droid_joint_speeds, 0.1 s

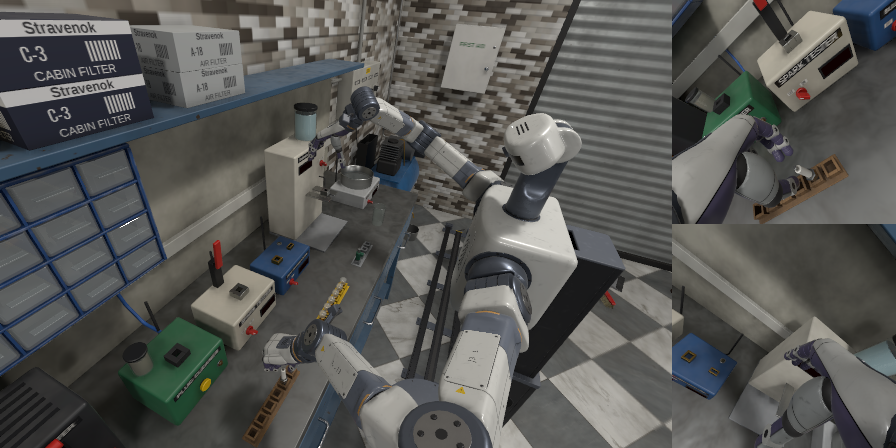R joints 107 32 -74 89 -107 95 -127, 611 -129 441, 0 0 -100, 100 0 0, 96, tips 15 -12 123, 21 106 124, 4 106 125, -13 107 122, -28 104 102. L joints -39 101 13 124 41 -39 68, 469 373 110, 4 1 -100, -100 0 -4, 25, tips 15 -27 125, 24 -67 125, 7 -67 125, -10 -40 66, -21 -39 60. Torso joints 786. Camera 218 728 848, 30 -76 -57, -91 -41 7

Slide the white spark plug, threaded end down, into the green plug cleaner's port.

[0.00, 0.01, 0.00, 0.01, 0.00, 0.00, 0.00, 0.00, 0.000, 0.000, 0.000, 0.000, 0.000, 0.000, 0.000, 0.000, 0.000, 0.000, 0.000, 0.000, 0.000, 0.000, 0.000, -0.59, 0.14, 0.27, -0.11, -0.48, 0.12, 0.50, 0.74, 0.000, 0.000, 0.000, 0.000, 0.000, 0.000, 0.000, 0.000, 0.000, 0.000, 0.000, 0.000, 0.000, 0.000, 0.000, 0.000]
